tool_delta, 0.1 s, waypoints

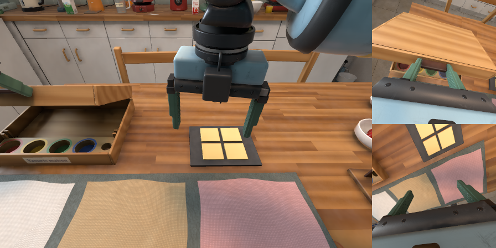R 43 201 220, 0 100 0, 98 0 -17, 110. L -375 193 319, -1 80 60, 100 0 1, 60. Base. Head 10 42. Camera 412, 0 67 74, 100 0 0

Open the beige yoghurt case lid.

R500500500 L503499498500501501490 B500500500 E505500
